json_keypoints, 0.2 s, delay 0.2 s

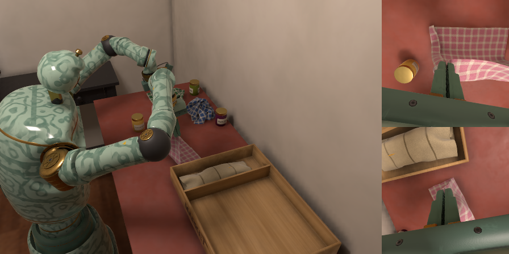R 512 -139 190, 16 -18 -97, -99 0 -16, 2. L 507 87 193, 16 -1 -99, -1 -100 1, 2. Base. Camera 239 -1020 906, 28 75 -60, 93 -35 -1
{"right": {"points": [492.7, -116.5, 306.5, 522.5, -138.6, 191.9, 501.1, -138.6, 188.4]}, "left": {"points": [488.3, 87.9, 311.8, 507.1, 75.9, 193.4, 507.3, 98.0, 193.2]}, "base": [0.0, 0.0, 0.000]}

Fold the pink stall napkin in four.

{"right": {"points": [456.7, -117.5, 258.3, 477.5, -139.2, 141.6, 454.8, -139.2, 139.8]}, "left": {"points": [453.6, 87.3, 264.1, 461.8, 74.8, 144.5, 462.0, 97.8, 144.3]}, "base": [0.2, 0.0, 0.000]}
